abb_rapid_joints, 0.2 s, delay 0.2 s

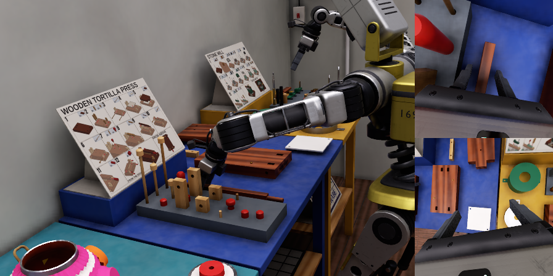R joints 116 59 -91 99 102 -82 13, 498 -246 325, 41 24 -88, 50 -86 -1, 110. L joints 80 63 -102 105 55 -61 70, 493 327 21, 41 11 -91, 26 -96 0, 52. Torso joints 420. Base. Camera -461 1233 643, 67 -67 -33, -72 -69 -9
T_ROB_R: MoveAbsJ [116.1,59.0,-90.5,99.3,101.5,-81.6,12.5], vmax, fine, tool0;
T_ROB_R: g_MoveTo 110.0;
T_ROB_L: MoveAbsJ [80.2,63.2,-101.6,105.2,55.1,-60.6,69.8], vmax, fine, tool0;
T_ROB_L: g_MoveTo 51.6;
Set_torso [420.4];
Set_base [0.0,0.0,0.0];

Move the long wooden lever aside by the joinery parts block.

T_ROB_L: MoveAbsJ [80.1,63.2,-101.6,105.3,55.0,-60.6,69.8], vmax, fine, tool0;
T_ROB_L: g_MoveTo 13.7;
